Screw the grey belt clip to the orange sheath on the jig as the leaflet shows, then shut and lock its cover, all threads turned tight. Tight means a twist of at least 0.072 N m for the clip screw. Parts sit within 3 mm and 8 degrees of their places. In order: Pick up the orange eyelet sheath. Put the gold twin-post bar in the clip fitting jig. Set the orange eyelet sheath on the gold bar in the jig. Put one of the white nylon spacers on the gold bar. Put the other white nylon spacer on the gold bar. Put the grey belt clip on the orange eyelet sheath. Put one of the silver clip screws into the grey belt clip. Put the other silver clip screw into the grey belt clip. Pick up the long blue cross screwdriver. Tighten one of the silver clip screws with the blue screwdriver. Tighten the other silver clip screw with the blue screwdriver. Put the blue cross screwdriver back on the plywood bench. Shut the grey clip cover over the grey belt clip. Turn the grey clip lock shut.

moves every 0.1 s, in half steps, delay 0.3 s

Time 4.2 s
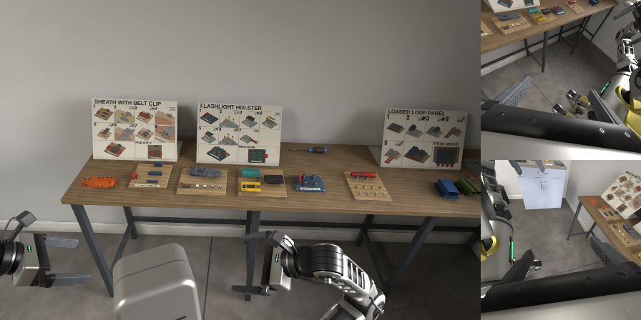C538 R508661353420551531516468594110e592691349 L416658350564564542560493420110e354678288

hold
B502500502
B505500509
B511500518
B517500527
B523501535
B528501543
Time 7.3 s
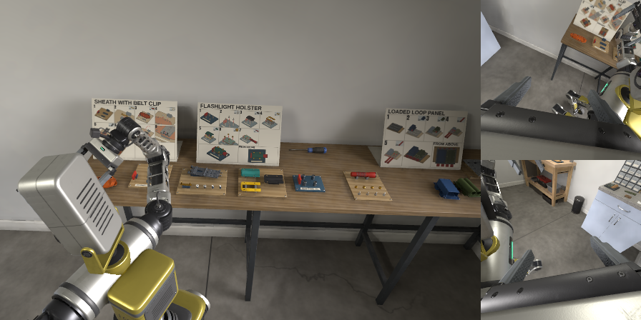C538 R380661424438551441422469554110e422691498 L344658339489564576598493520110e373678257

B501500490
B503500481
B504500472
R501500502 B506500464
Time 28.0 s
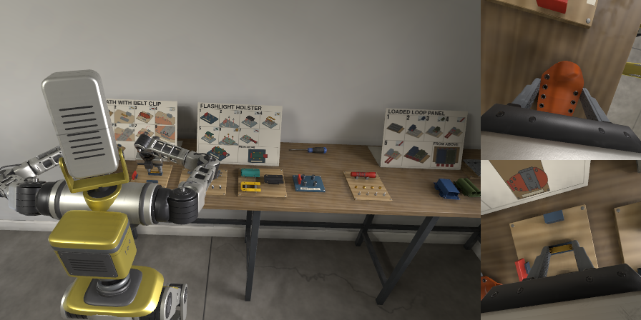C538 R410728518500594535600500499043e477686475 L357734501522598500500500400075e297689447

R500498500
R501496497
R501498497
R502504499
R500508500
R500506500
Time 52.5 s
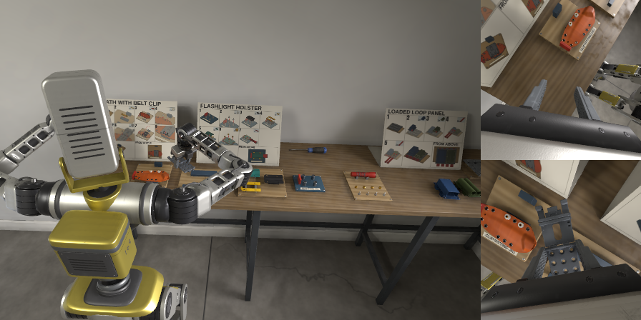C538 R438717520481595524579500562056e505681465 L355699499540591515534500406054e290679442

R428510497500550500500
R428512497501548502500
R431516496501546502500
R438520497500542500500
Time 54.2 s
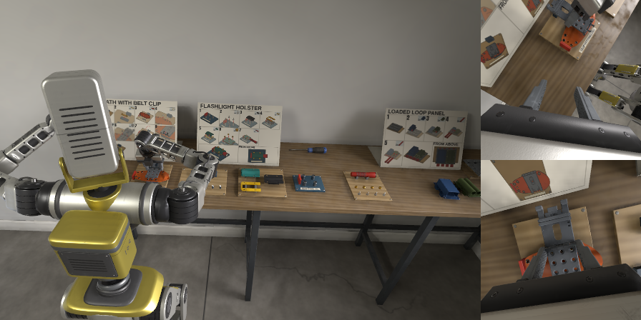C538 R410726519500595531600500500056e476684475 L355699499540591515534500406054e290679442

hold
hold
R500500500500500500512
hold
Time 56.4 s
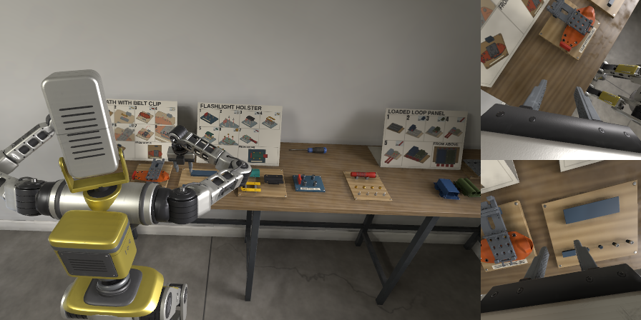C538 R450717506500599516600500500050e510681462 L355699499540591515534500406054e290679442

R589514470489500500500
R559522480493500499500
R527526491496500500500
R508520499
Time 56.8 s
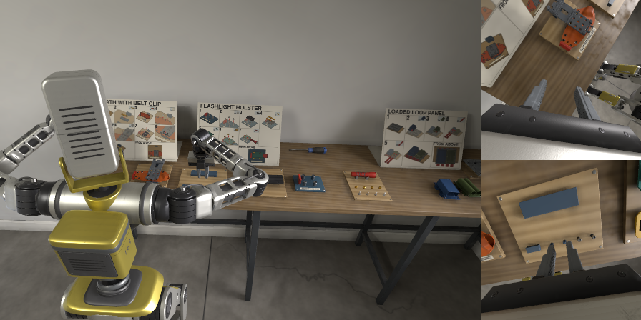C538 R474719498500600506600500500022e527680445 L355699499540591515534500406054e290679442

R503508501500500500497
R500500500500500500497
hold
hold
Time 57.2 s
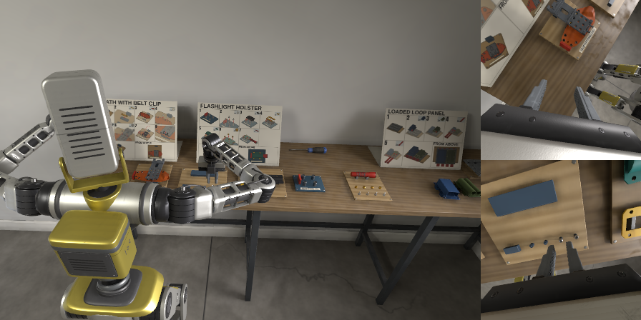C538 R480723496500600504600500500022e528680442 L355699499540591515534500406054e290679442

hold
R500510500
R500518500501500497500
R499524498
R500524500
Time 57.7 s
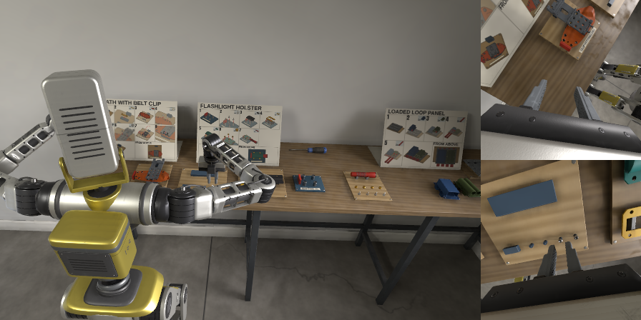C538 R479724496500600504600500500019e528680442 L355699499540591515534500406054e290679442

R500522500
R500516500
R500508500
hold
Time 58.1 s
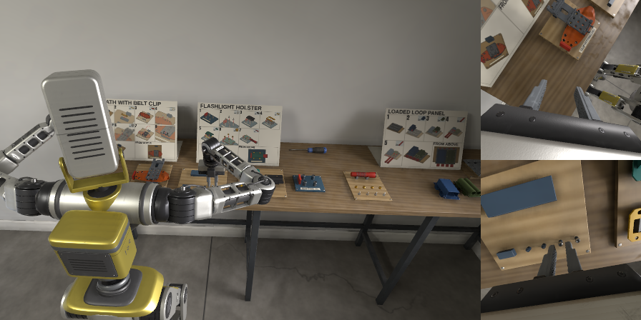C538 R480729496501600504600499500019e528682441 L355699499540591515534500406054e290679442

hold
R500500500500500500488
hold
hold
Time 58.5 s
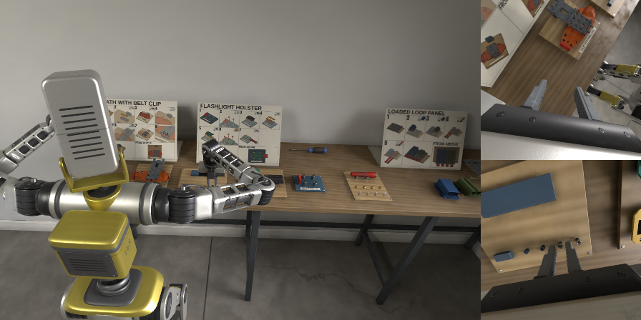C538 R479730496501600504600499500019e528682441 L355699499540591515534500406054e290679442

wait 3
R500490500
R498476501
R491460504
R475458508
R445466518
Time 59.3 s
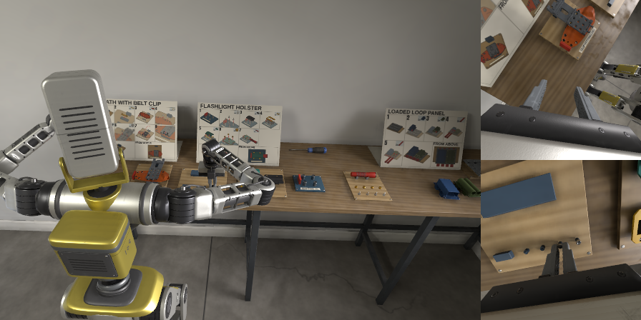C538 R480729496501600504600499500009e528682442 L356699499540591515534500406054e290679442

R417472525
R402476529e438490575
R401478532e434480572
R399484532e432472566
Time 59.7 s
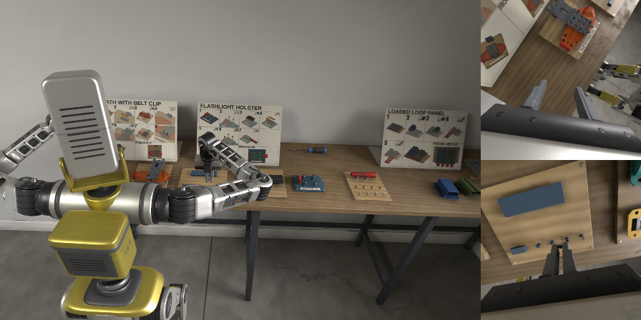C538 R471721499501600504600499500008e521681451 L356699499540591515534500406054e290679442

R398490531e424468563
R399496532
R399502532
R399510532
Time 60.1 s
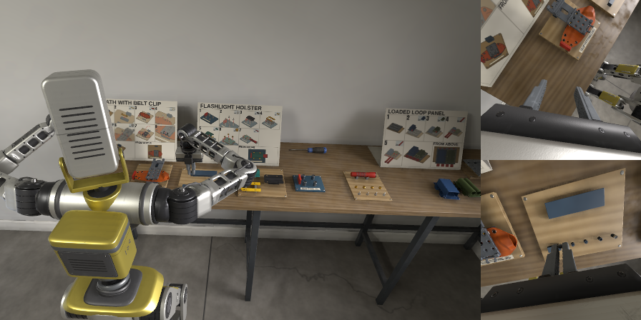C538 R450717505501600504600499500008e506676466 L355699499539591515534500406054e290679442

R401514532
R408518529
R421520523
R452522515
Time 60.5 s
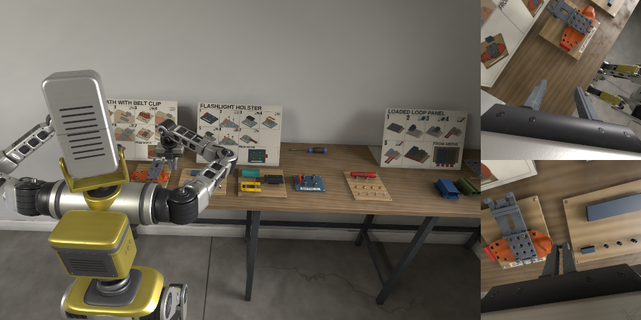C538 R431717511501600503600499500008e492675473 L355699499539591515534500406054e290679442

R481524508
R499518503
hold
R500500500
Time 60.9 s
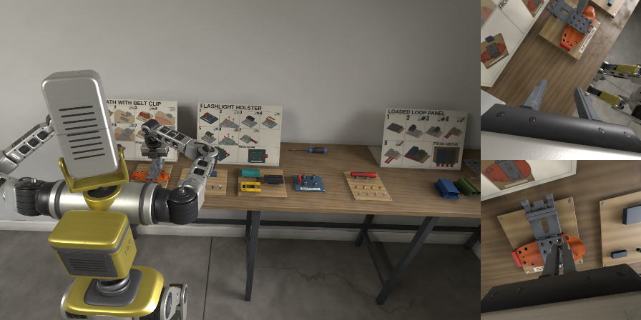C538 R414722516501600504600499500008e475676477 L355699499540591515534500406054e290679442

hold
R500500500
R500506500501500502500
R500512500
R500512500
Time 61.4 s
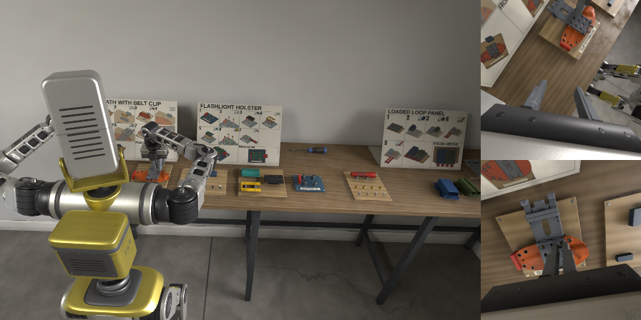C538 R414724516501600504600499500008e475677477 L355699499540591515534500406054e290679442

R500508500
hold
R500504500
hold
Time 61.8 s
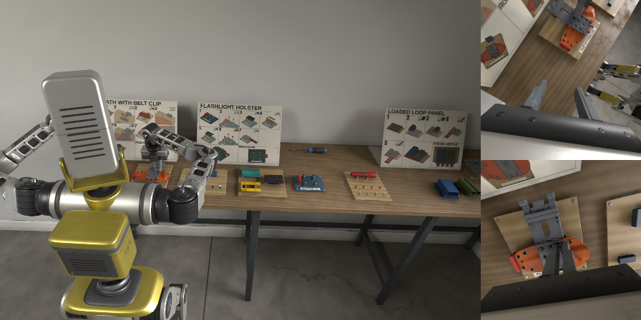C538 R414725516500600504600500500008e476678477 L355699499540591515534500406054e290679442

hold
R500502500
R500500500500500500510
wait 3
R500498500
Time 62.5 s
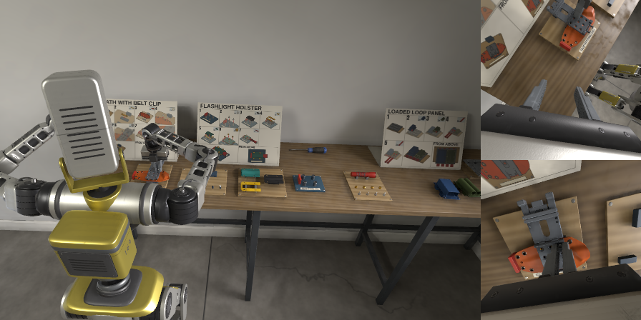C538 R414726516500600504600500500019e476678477 L355699499540591515534500406054e290679442

R500488500
R500476500
R507468497
R519464494
R550472486
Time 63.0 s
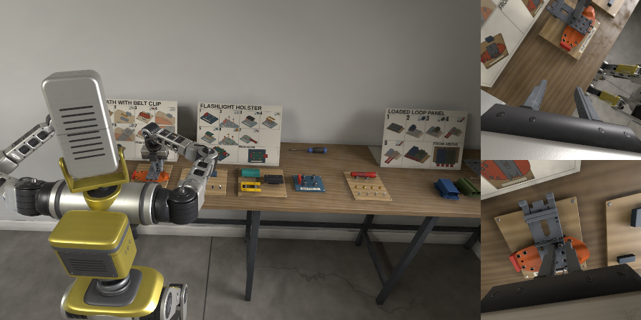C538 R414723516500600504600500500018e476677477 L355699499540591515534500406054e290679442

R578484479
R595490474
R597492473
R596494472
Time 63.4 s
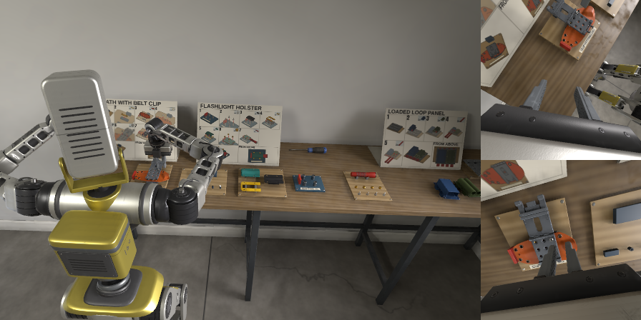C538 R424718513500600505600500500018e486675475 L355699499540591515534500406054e290679442

R597496473
R599498473
R598502471
R596506472
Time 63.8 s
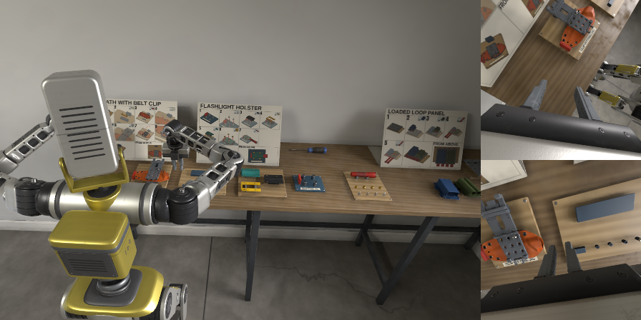C538 R442716508500600505600500500018e500675469 L355699499540591515534500406054e290679442

R597508473
R597510473
R597512473497500499503
R591514474
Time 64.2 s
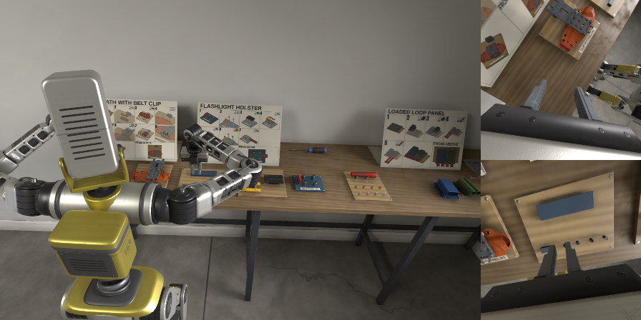C538 R463717503500600505600500500018e517675457 L355699499540591515534500406054e290679442

R580516478
R550522486
R521526494
R504518498
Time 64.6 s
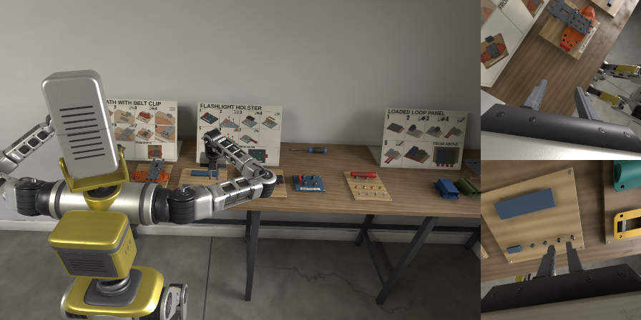C538 R483719497500600504600500500021e529674443 L355699499540591515534500406054e290679442

R500506500
hold
hold
R501508502
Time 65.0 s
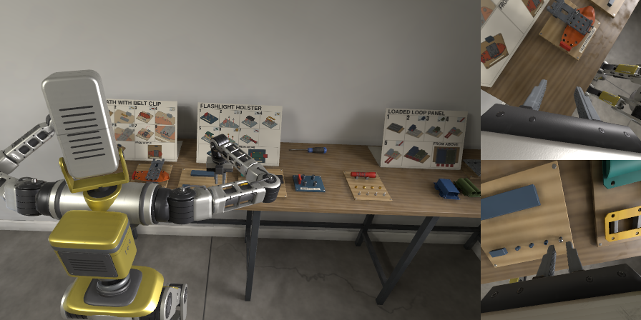C538 R488723496500600504600500500021e532675437 L355699499540591515534500406054e290679442

R501516502
R500524500
R500524500
R500520500
R500516500
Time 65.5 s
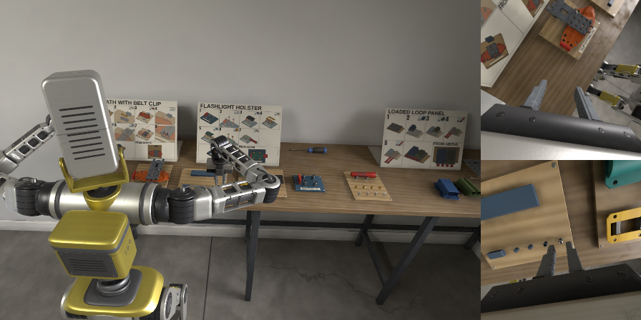C538 R488726496500600504600500500021e532675437 L355699499540591515534500406054e290679442

R500510500
hold
hold
R500500500500500500486
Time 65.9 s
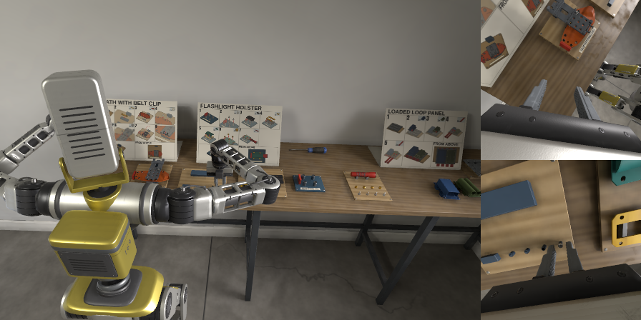C538 R488730496500600504600500500021e532677437 L355699499540591515534500406054e290679442

hold
hold
hold
hold
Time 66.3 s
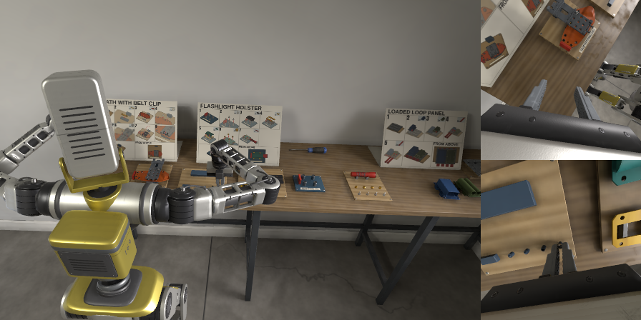C538 R488730496500600504600500500009e532677437 L355699499540591515534500406054e290679442

hold
R500488500
R496474502
R484460504
R468460506
R438466517
R408476522
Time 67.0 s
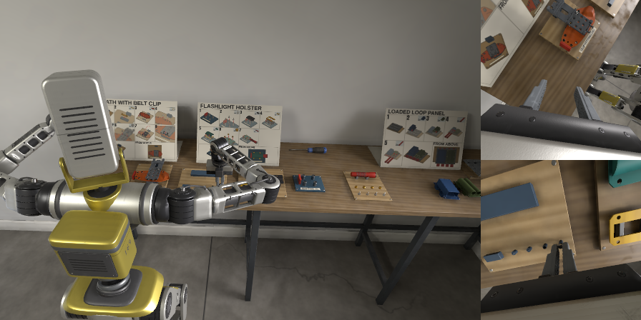C538 R487725496500600504600500500009e531676438 L355699499540591515534500406054e290679442

R394478526
R394480526e438496575
R395482528
R391486529
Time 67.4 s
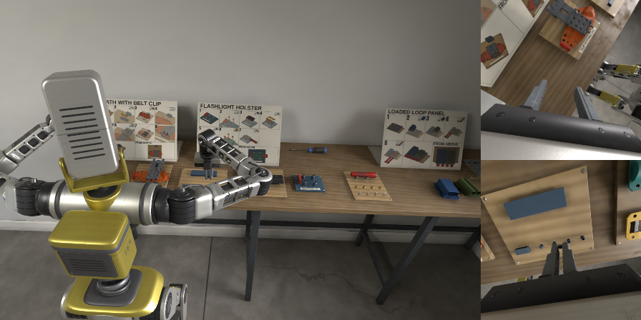C538 R469719500500600503600500500009e522676451 L355699499540591515534500406054e290679442

R390492527
R392496527
R392502527
R390506527
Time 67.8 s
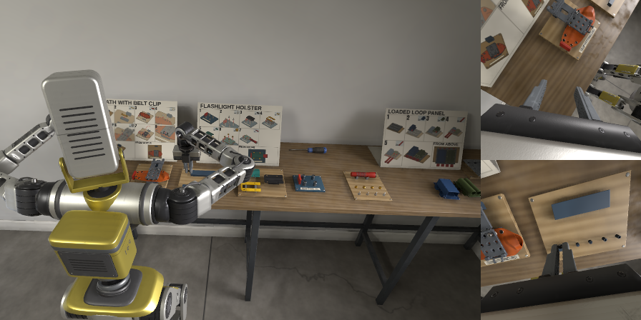C538 R446716506501600503600499500009e506675466 L355699499539591515534500406054e290679442

R390510527
R395512528
R400514525
R412516523
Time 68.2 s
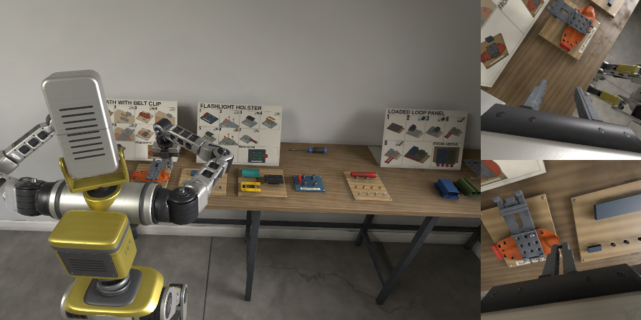C538 R423717512501600503600499500009e485675475 L355699499539591515534500406054e290679442

R443522514
R477526507
R497518503
hold
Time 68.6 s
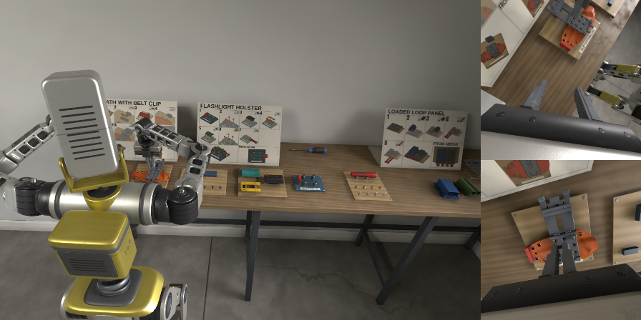C538 R406720516501600503600499500009e469674478 L355699499540591515534500406054e290679442

hold
R502508499501500502500
R502516499
R502516499
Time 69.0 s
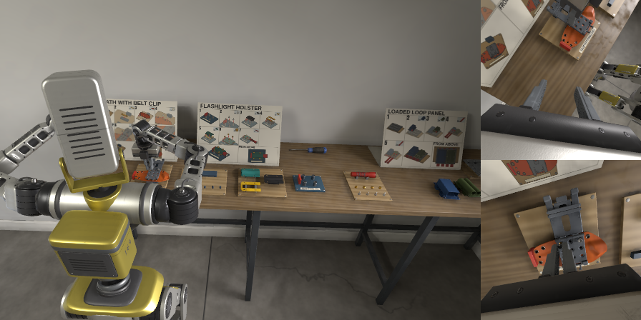C538 R405723516500600504600500500009e466676478 L355699499540591515534500406054e290679442

R499512498
hold
hold
R500502500
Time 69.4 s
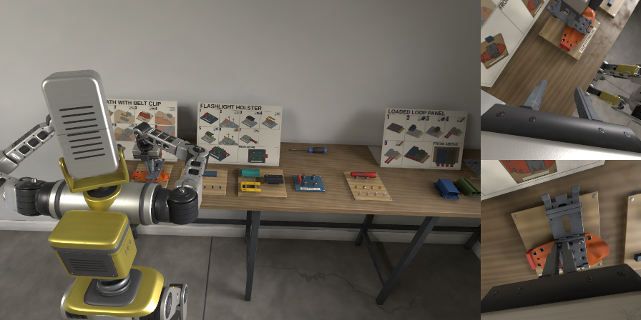C538 R405726516500600504600500500009e467677477 L355699499540591515534500406054e290679442

R500500500500500500510
hold
hold
hold
R500498500
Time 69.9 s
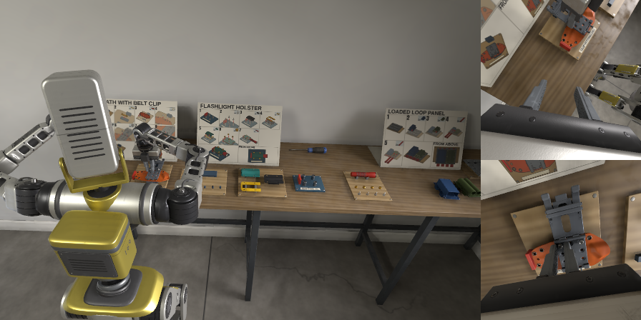C538 R405726516500600504600500500019e467677477 L355699499540591515534500406054e290679442

R500488500
R502476499
R506462500
R512450497500500504506
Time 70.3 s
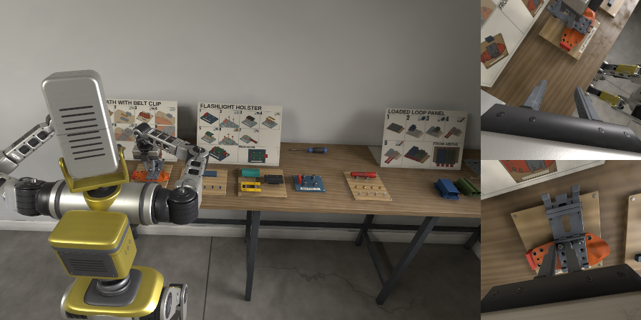C538 R405725516500600504600500500019e467677477 L355699499540591515534500406054e290679442

R527432491498498516500
R541420483497494529507
R549412478496492538500
R552410474495492541508
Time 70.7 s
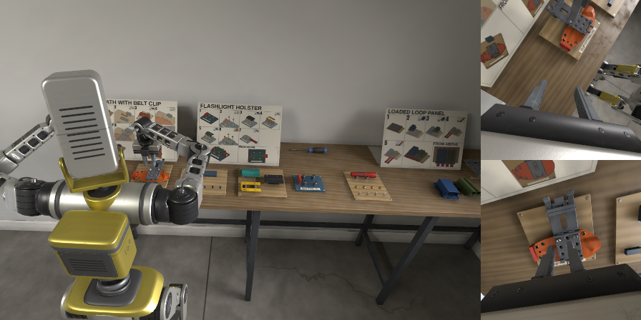C538 R408714515495600504600505500025e472673478 L355699499540591515534500406054e290679442

R552408474493492542500
R554408474494492543507
R554406474496490543500
R555406476495490541506
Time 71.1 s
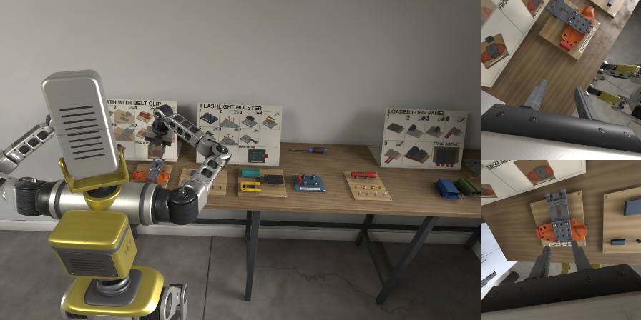C538 R417698511470595501595530505039e487672475 L355699499540591515534500406054e290679442

R549412478494492539500
R544422480495494535500
R533442485495494526500
R521464489498496516500
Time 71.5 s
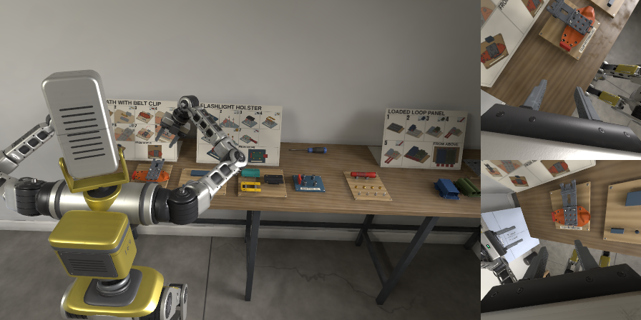C538 R430675505440580494579560509053e505673467 L355699499540591515534500406054e290679442

R509484496
R502494499499500503500
hold
hold
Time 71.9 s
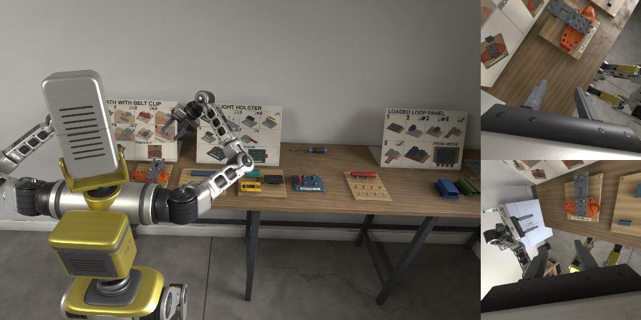C538 R435667503430571491570571510053e509673464 L355699499540591515534500406054e290679442

hold
B500500497
B500500492
B500500485
B500500479
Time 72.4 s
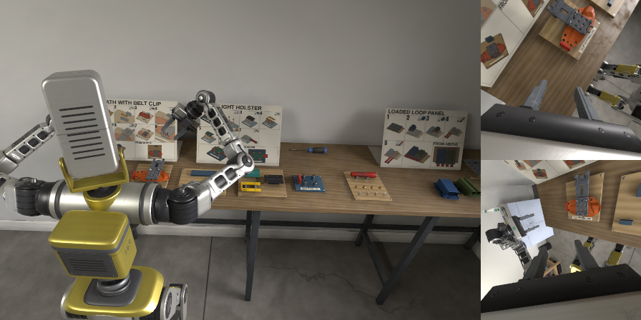C538 R435666503430570491570571510053e509673464 L356699499540591514534500406054e290679442

R502500499 B500500473
B500500467
B500500461
L503500501 B500500455
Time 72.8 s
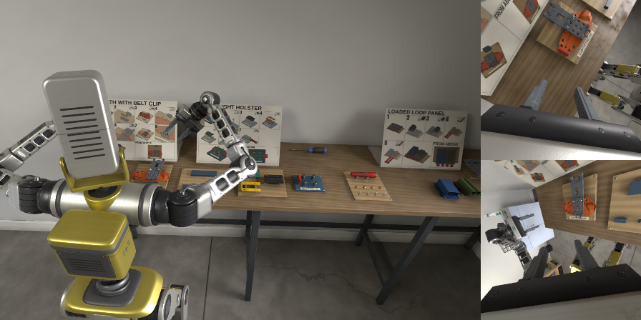C538 R440666502429571494570571506053e512673460 L361699502540591513529500404054e292679446

B500500450
B500500445
R502500499 B500500441
B500500436
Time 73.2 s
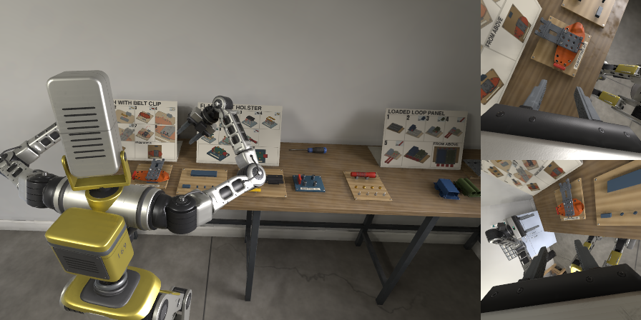C538 R453666497429571503570571498053e519673448 L375699507542591508517500402054e299679459

B500500432
B500500428
B500500425
B500500422
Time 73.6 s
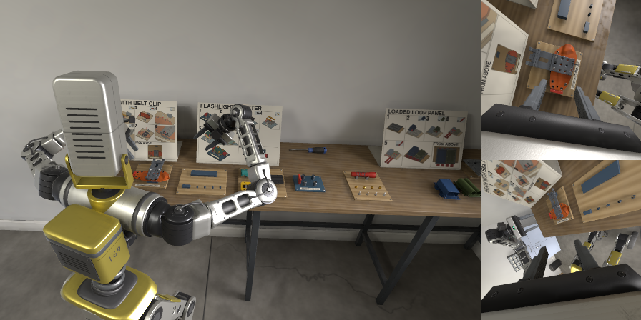C538 R474666486431571517569571483053e528673422 L399699512542591499497500400054e317679483

B500500419
L502500499 B500500417
B500500415
B500500414
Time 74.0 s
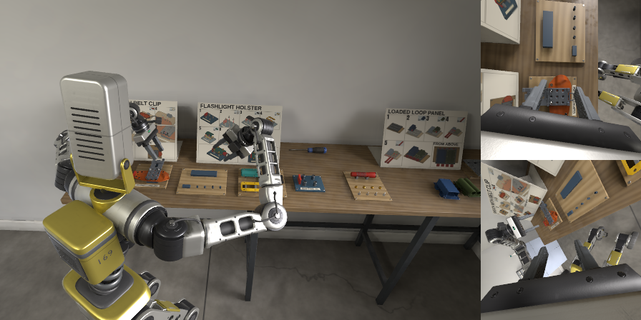C538 R491666471436570531564571470053e532673402 L423699512541591490477500403054e334679497

B500500413
B500500413
B500500413
B500500413
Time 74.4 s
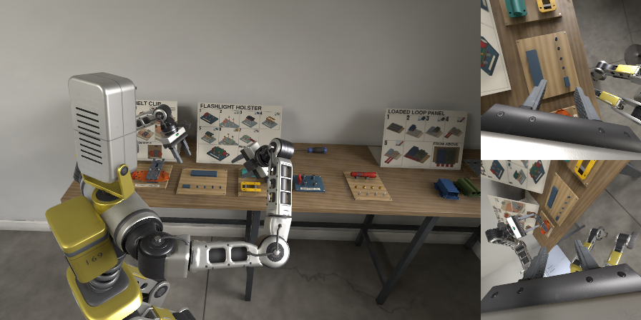C538 R510666445447570548553571453053e529673364 L456699503537591479450500413054e370679516

B500500414
B500500415
B500500417
B500500420
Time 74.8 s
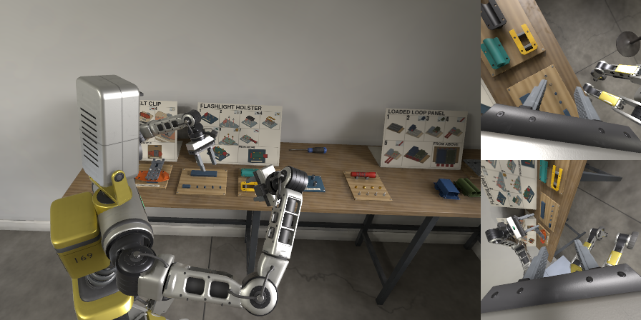C538 R519666421459570558541571443053e521673341 L480699490531591471432500427054e395679521

B500500423
B500500426
B500500429
B500500433
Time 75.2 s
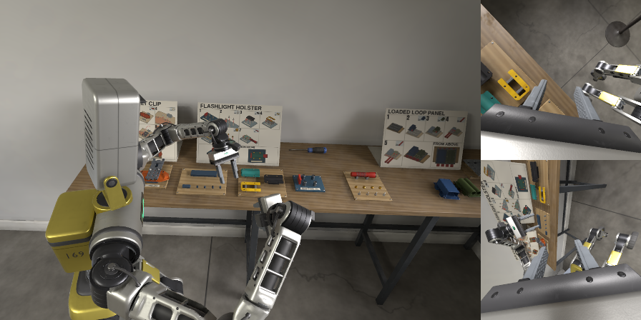C538 R523666390476570567524571434053e500673310 L503699468522591464415500448054e434679520

B500500437
L499500503 B500500441
B500500446
B500500452
